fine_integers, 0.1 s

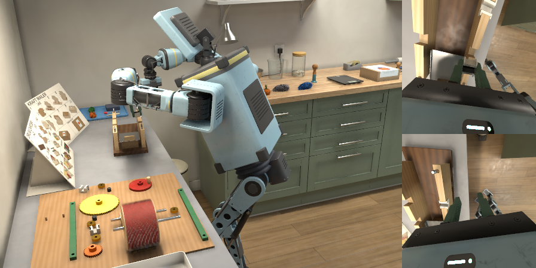R 543 -249 1010, 0 0 -100, -63 -78 0, 38. L 521 -39 992, -4 -13 -99, -79 -61 11, 26. Base. Camera -539 1640 1620, 36 -86 -36, -93 -37 -4
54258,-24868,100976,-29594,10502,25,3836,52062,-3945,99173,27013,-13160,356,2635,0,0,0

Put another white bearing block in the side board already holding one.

53422,-27338,101476,-29902,9593,26,3836,52128,-5820,97572,26714,-13753,442,0,-8,12,-1
